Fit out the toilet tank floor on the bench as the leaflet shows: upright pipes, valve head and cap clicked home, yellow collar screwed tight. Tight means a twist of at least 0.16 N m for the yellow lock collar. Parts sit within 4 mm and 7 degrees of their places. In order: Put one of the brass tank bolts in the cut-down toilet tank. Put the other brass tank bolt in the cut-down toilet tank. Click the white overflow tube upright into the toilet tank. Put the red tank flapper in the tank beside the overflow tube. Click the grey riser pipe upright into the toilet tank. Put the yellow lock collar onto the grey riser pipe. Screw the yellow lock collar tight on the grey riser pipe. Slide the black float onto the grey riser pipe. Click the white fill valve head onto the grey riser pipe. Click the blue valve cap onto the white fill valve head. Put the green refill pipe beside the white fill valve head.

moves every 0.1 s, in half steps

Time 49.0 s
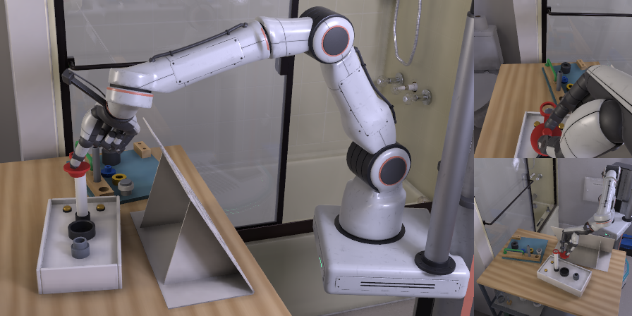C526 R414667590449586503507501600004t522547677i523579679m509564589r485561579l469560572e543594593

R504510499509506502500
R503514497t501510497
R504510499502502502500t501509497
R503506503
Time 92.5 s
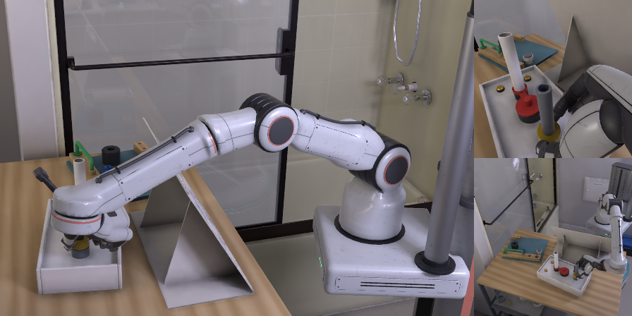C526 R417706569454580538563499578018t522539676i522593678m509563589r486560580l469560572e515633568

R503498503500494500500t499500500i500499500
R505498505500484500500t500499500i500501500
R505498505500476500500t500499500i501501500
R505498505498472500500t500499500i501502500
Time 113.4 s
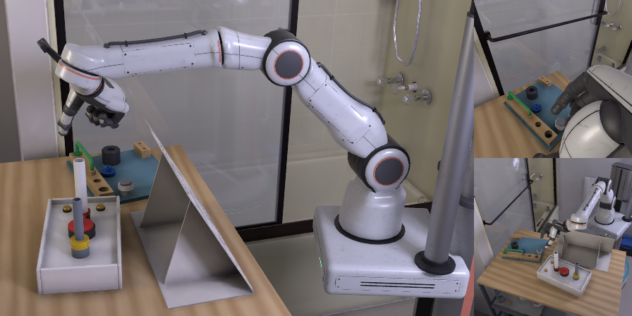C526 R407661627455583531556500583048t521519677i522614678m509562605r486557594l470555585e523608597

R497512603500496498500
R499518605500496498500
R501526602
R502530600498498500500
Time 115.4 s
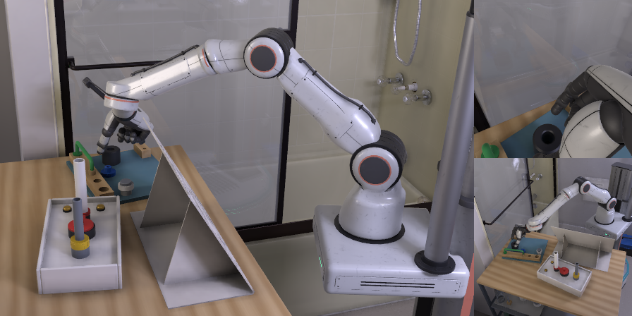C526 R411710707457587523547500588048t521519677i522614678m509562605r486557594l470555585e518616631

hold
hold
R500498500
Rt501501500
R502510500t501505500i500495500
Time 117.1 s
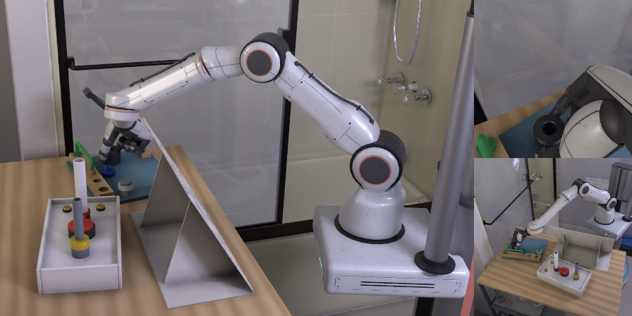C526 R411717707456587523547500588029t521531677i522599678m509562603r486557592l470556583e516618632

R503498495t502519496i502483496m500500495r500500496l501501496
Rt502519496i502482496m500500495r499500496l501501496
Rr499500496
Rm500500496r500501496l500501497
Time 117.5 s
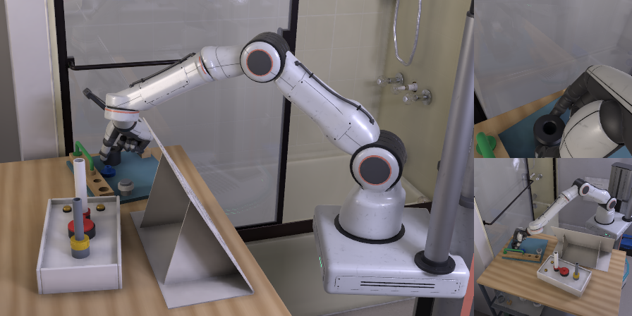C526 R411717707456587523547500588027t521532676i521599678m509561597r486557587l470557578e516618632

Rm500500496r500501496l500501497
R502494500
R501478496m500501496r500501496l500501497
R502458489500498500500
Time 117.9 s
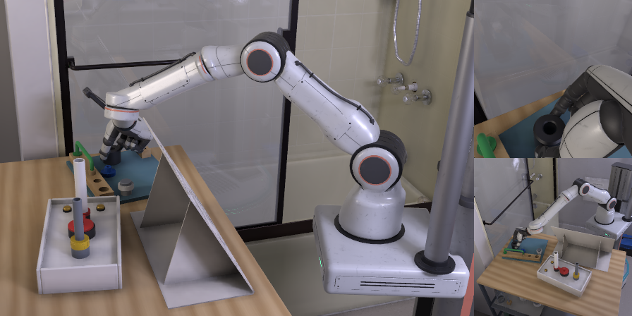C526 R411715706456587523547500588028t521532676i521599678m509562592r486558582l470558575e516618631

R503438469500496500500
R504428448500494500500t501519496m500502498r499502499l500501499
R503424432500492500500
R505428425500492500500
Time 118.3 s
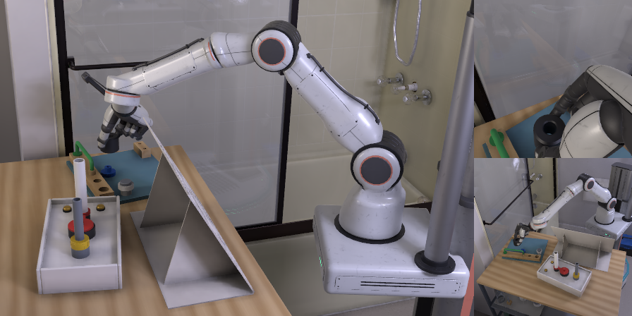C526 R411701697455587522544500590029t521532676i521599678m509564589r486560580l469559573e522609626

R504430417500492500500
R504434417500490500500
R503438413500490498500
R504440411500490498500
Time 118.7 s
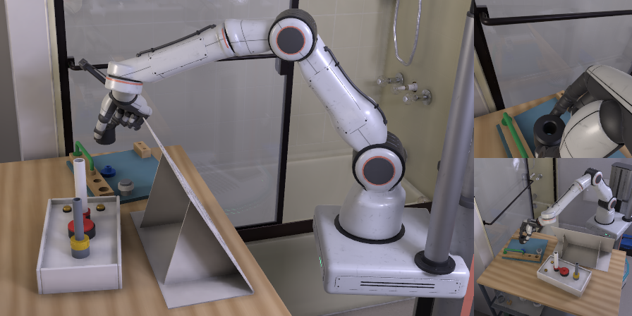C526 R412687679454587519537499593029t521532676i521599678m509564589r486560580l469560573e530601618

R504444409500488500500
R506446408498488500500
R505450406498488498500
R503454407500488498500
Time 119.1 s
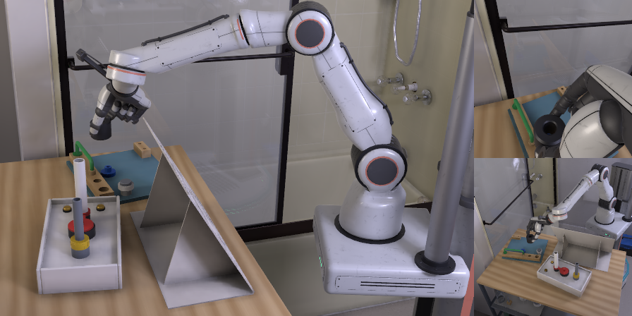C526 R413675658453587515529499596029t521532676i521599678m509564589r486560580l469560573e538595611

R505458405500488500500
R504462403498486500500
R504464401498486500500
R504466401500488500500
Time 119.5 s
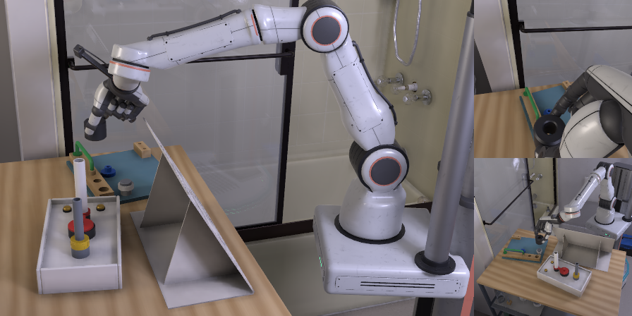C526 R414668640451587512521499598029t521532676i521599678m509564589r486560580l469560573e544592606

R503470399500488500500
R504476401498488498500
R505480398498488498500
R505484398500488500500
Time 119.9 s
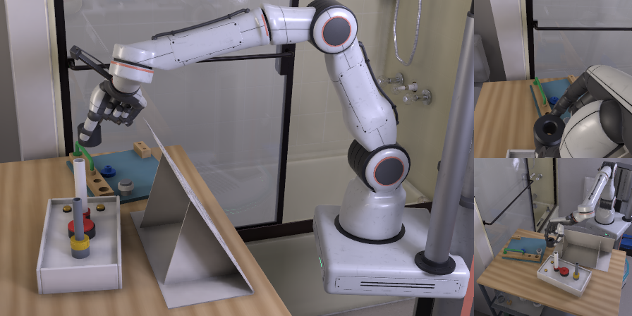C526 R415661615451587507512499599029t521532676i521599678m509564589r486560580l469560573e546591601

R505488396500488500500
R505494396498488500500
R505500396498488500500
R503506399498490500500
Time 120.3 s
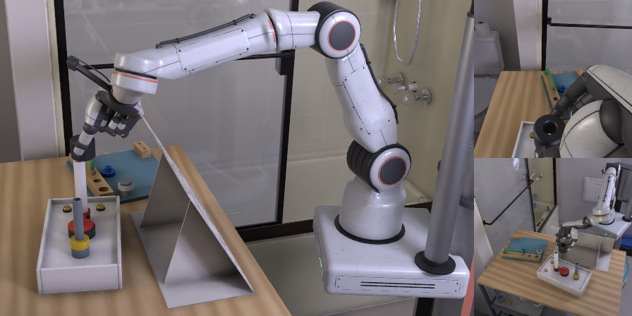C526 R416660595450587504505498600029t521532676i521599678m509564589r486560580l469560573e546592594

R504516403498490500500
R504524411498492500500
R505530431498494500500
R503532452498494500500
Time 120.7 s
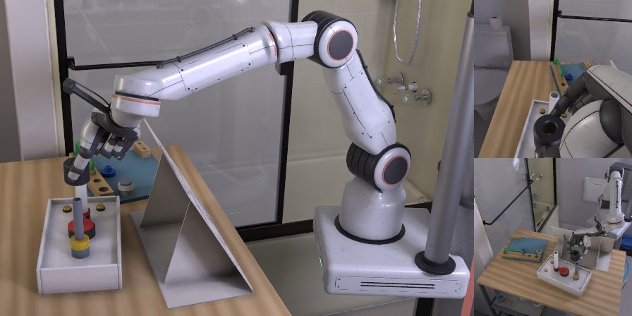C526 R417665572450587501499498600029t521532676i521599678m509564589r486560580l469560573e543595587

R503530477
R503524493
R502514502
hold
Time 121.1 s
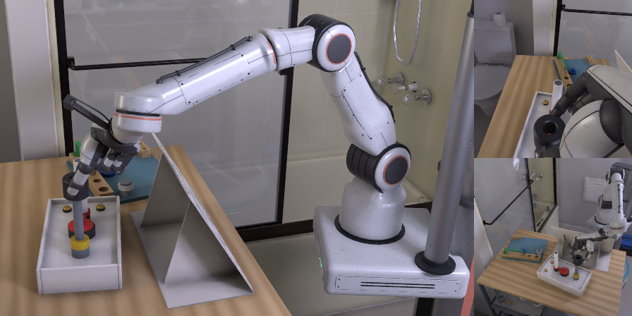C526 R417671569450586500497499600029t521532676i521599678m509564589r486560580l469560573e542596586

hold
hold
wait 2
R503496503
R503496505
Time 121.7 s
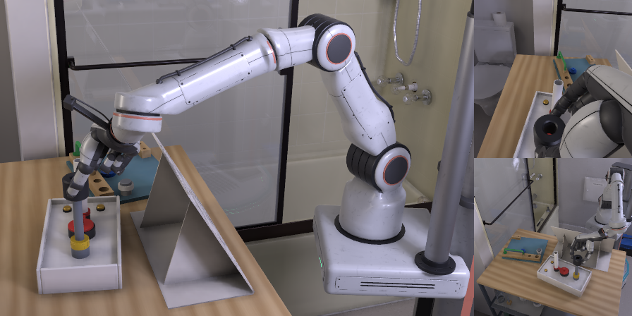C526 R417671569450587500497499600029t521532676i521599678m509564589r486560580l469560573e542596586

hold
hold
R502498502
R502502502
R501506504498500498500
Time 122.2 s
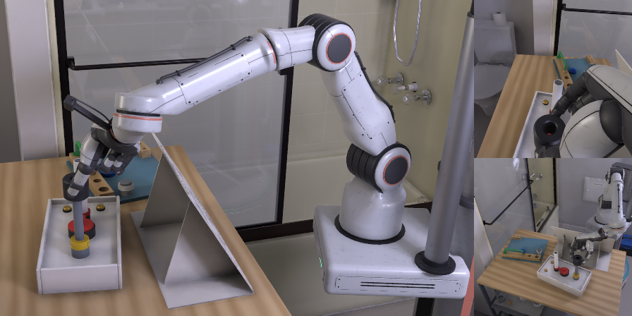C526 R417671569450587500497499600029t521532676i521599678m509564589r486560580l469560573e542596586

R501508504
R503506503
R505510503
R502510502
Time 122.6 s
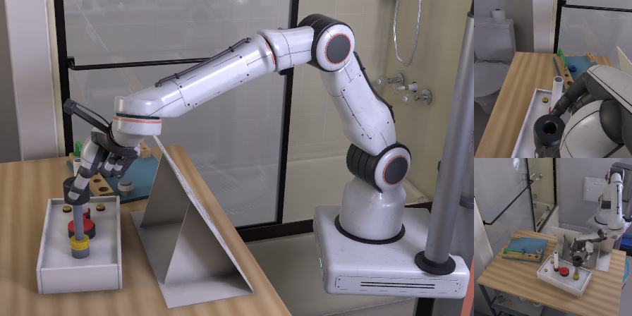C526 R417674569451587499497500600029t521532676i521599678m509564589r486560580l469560573e542596586

R502506502
hold
hold
hold
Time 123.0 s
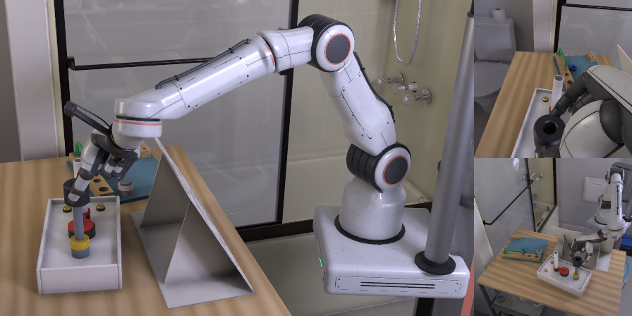C526 R417675569451587499497500600029t521532676i521599678m509564589r486560580l469560573e542596586

R500512502
R500526502
R503540503
R505550503
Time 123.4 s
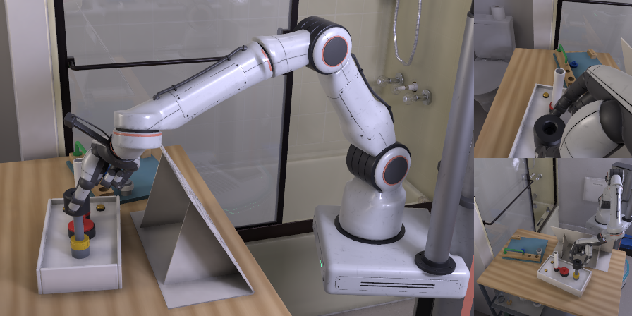C526 R417682569451587499497500600029t521532676i521599678m509564589r486560580l469560573e541597586

R502562502
R502566502
R502552502
R505534503
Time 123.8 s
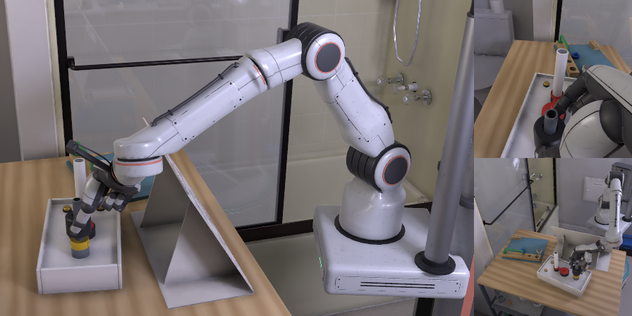C526 R417694569451587499497500600029t521532676i521599678m509564589r486560580l469560573e537600584

R503520503
R502514502500500500500
R502506502
R502502502
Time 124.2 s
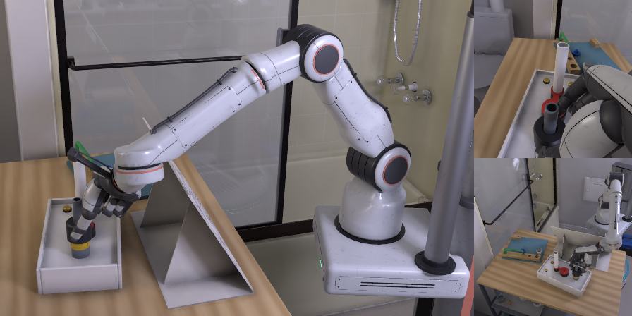C526 R417697569450587499497500600029t521532676i521599678m509564589r486560580l469560573e536601583

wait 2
R502498502t500509498i501491498
R502496502t501500500i500499500
Rt500499500i500501500
Rt500499500i500502500
Rt500499500i500502500
Rt500498500i500502500
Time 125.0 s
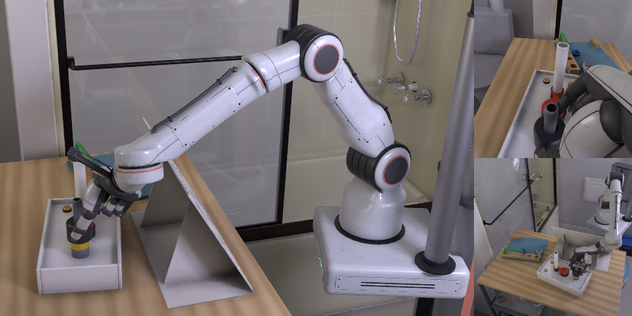C526 R417697569451587499497500600033t521529676i521603678m509564589r486560580l469560573e536601583

Rt500492500i500508500m500498506r500499502l501497503
R503492503i500508500m500497510r500497509l500498504
R509478504m500497511r500498508l501497508
R517458504499500496500m500500509r500499505l500499505
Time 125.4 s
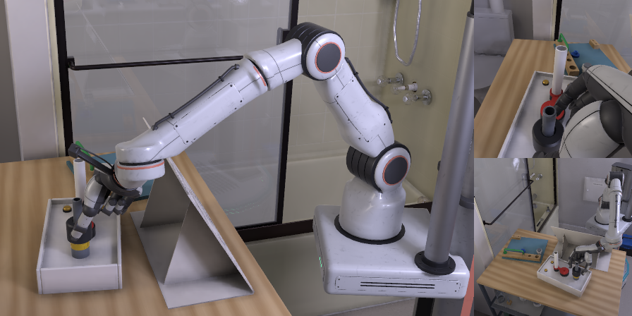C526 R418694570451587499497500600043t521522676i521611678m509561600r486558588l469556579e537600584

R524432507500500490500m500501506r500500503l501500503
R524414517500500484500m500501504r500500503l501500502
R521408536500500475500r500500503l501500502
R517416556500500471500r500500503l500500502
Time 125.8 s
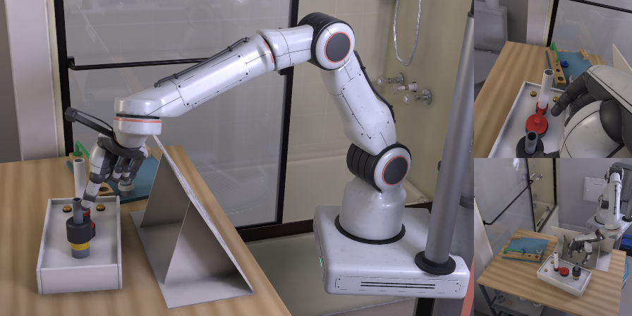C526 R423677575464593499497500600044t521522676i521611678m509562605r486557591l470556582e542596588

R508436578501500469500r500500503l500500502
R501456594501500467500
R495482604501500467500l501499502
R491500605501500469500
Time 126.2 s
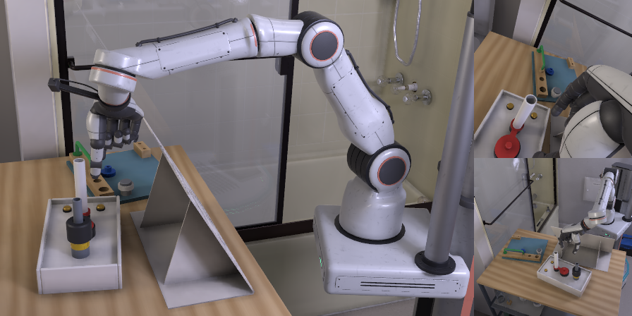C526 R424670595487599499496500600044t521522676i521611678m509562605r486557594l470555584e538597594

R491514605501500469500
R491524605502502471500
R494532600502502473500
R496538599503500477500
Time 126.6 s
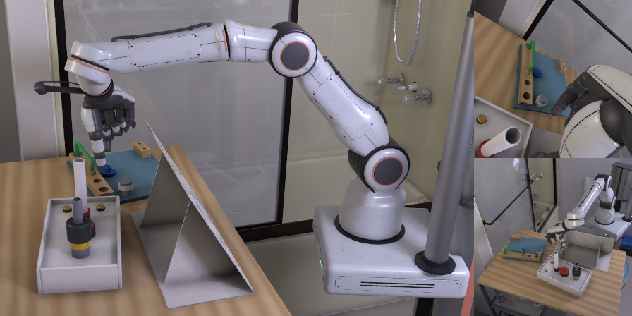C526 R423676617509600500497501600044t521522676i521611678m509562605r486557594l470555585e526604599

R499542595501500487500
R503546594501500494500
R507550593502500498500
R508554588
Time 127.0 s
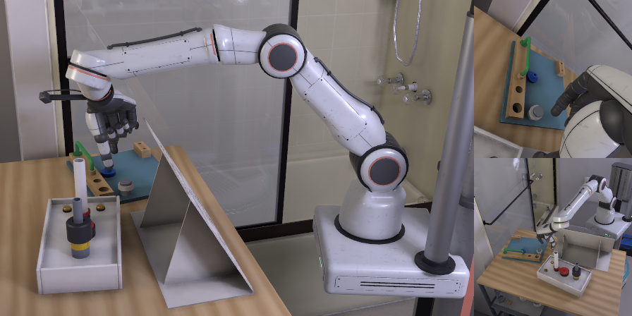C526 R423687637515599500497501600044t521522676i521611678m509562605r486557594l470555585e522607607

R511558586
R514560581
R517564574
R517564564
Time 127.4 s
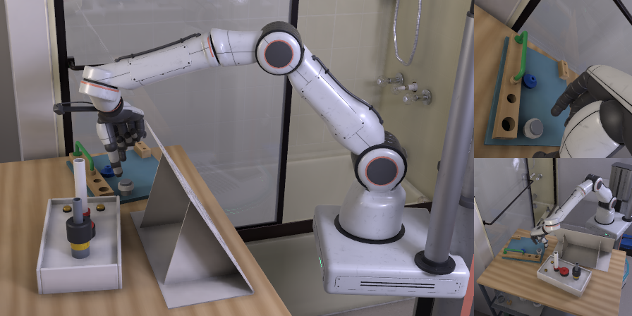C526 R426701654515599500497501600044t521522676i521611678m509562605r486557594l470555585e522608613

R515558548
R511546528
R507536513
R505526503
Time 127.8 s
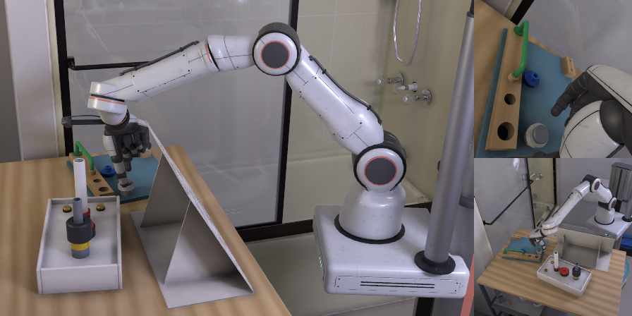C526 R428711660515599500497501600044t521522676i521611678m509562605r486557594l470555585e521609616

R502512500
hold
hold
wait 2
R502498498
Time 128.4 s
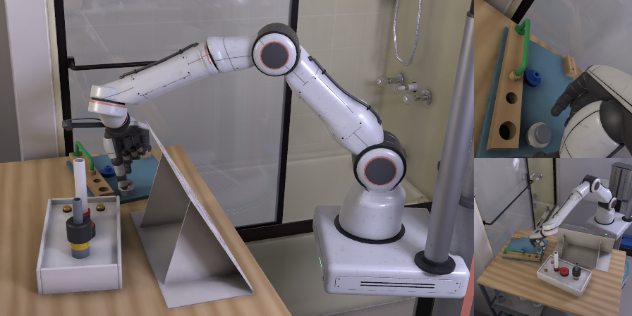C526 R428712660514599500497500600044t521522676i521611678m509562605r486557594l470555585e520609616

hold
R502498498
hold
hold
R502512502t500502500i500499500
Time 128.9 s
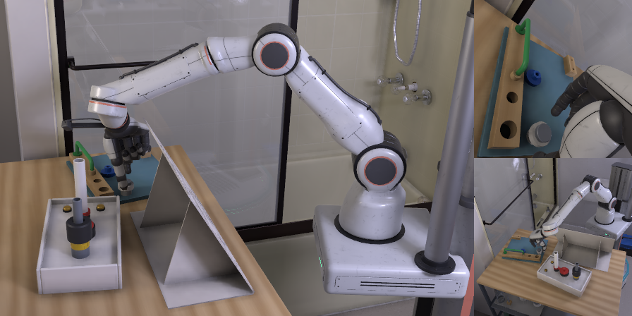C526 R428712659514599500497500600044t521522676i521611678m509562605r486557594l470555585e520609616

R502526502t500506500i500495500
R502526502
R502518500t500505500i500495500
Rt500504500i500495500
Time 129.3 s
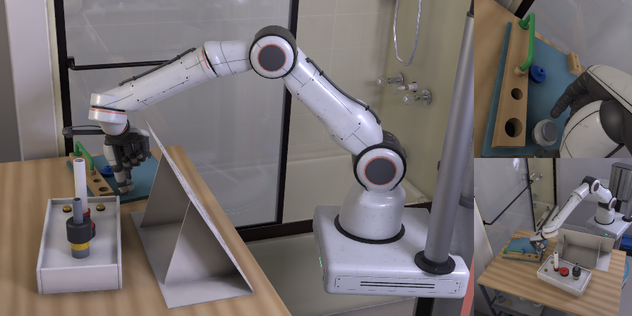C526 R428716659515599500497500600036t521527676i521607678m509562605r486557594l470555585e519611616

R502502500t500504500i500495500
Rt500504500i500495500
Rt500504500i500495500
Rt500504500i500495500
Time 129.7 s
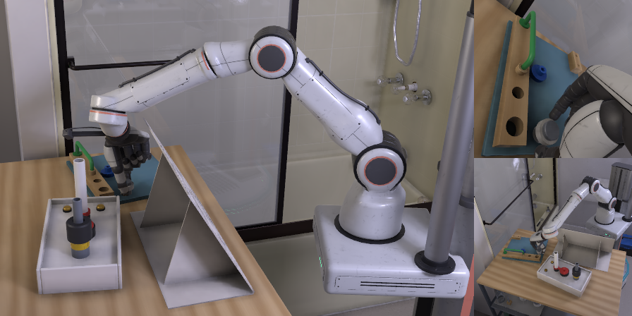C526 R428717659514599500497500600028t521532677i521600678m509562605r486557594l470555585e519611616

Rt500504500i500495500
Rt500504500i500495500
Rt500504500i500495500
R502494500t500500499i500498500
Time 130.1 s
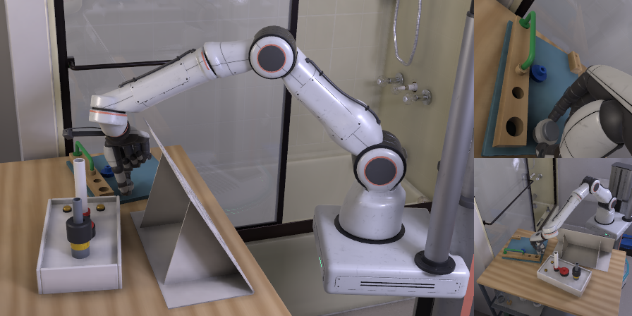C526 R428717659514599500497500600022t521535677i521596678m509562605r486557594l470555585e519611616

R502478500500498500500t501506499i501493498m500500499r500500498l500501499
R502456498500496500500t501512497i502487496m500499495r500500496l501500496
R499430486498490500500t501517497i502484496r500500496l501501496
R498412474498484498500i501486496m500500495r500500496l501501496
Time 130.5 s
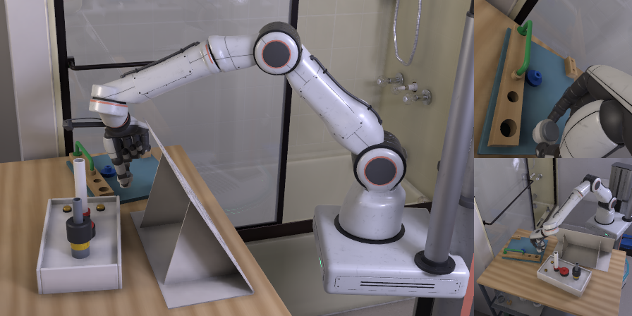C526 R427709658514599500493501600020t521536676i522593678m509561601r486557591l470556581e522607616

R496406458498478498500m500500495r500500496l501501496
R495410444498476500500i502485496r500500496
R492418430498472500500t502516496m500500496r500501496l500501497
R491424424498470498500m500500496r500501496l500501497
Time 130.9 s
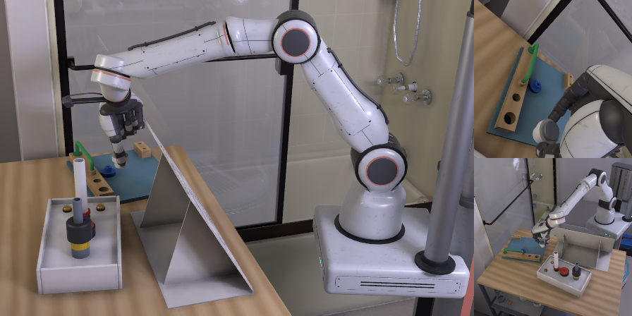C526 R426689646514599502475502597020t521537676i522594678m509561596r486557586l470557577e531600611

R489430418498470498500
R490434412498468500500m500501496r500501496l500501497
R491442408498468500500
R489446406498468500500
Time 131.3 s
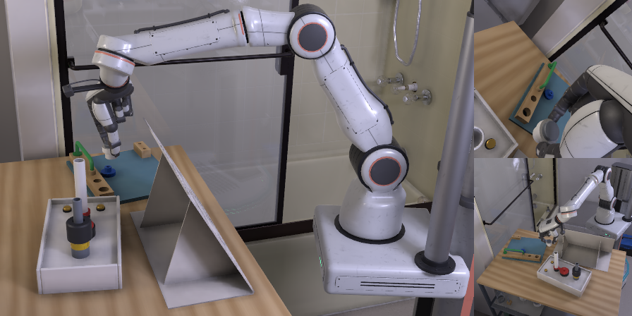C526 R424677630514599505455502589020t521537676i522594678m510562591r486558582l470558574e537596606

R488452402498466500500m500502498r499502498l500501499
R489458400498466500500
R489466398500468500500
R487472398500470502500
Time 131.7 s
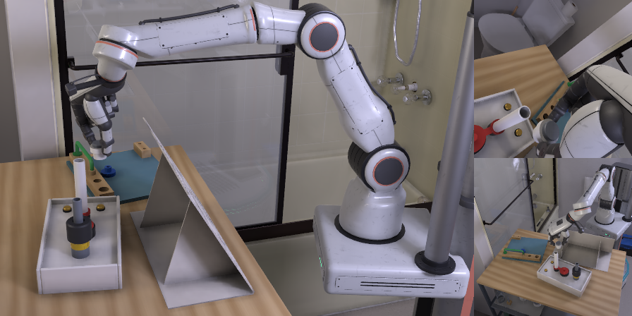C526 R421667608513599508434502575021t521537676i522594678m510564589r486560580l469560572e540594600

R486478396498470502500
R488486396498470500500
R488498394498474500500
R487508400498478502500
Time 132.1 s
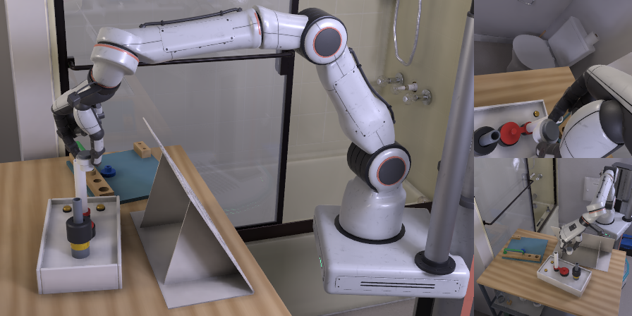C526 R418663582510599512418502557021t521537676i522594678m510564589r486560580l469560572e539596594

R490518422498482502500
R495528444498486502500
R498530472498492502500
R500528492
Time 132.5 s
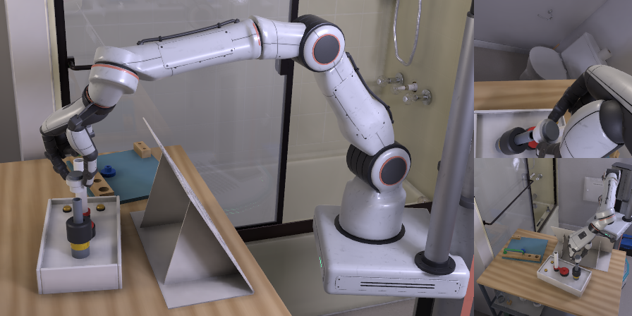C526 R416668569508599514412500548021t521537676i522594678m510564589r486560580l469560572e538598590

R501518504
hold
R503496503
hold
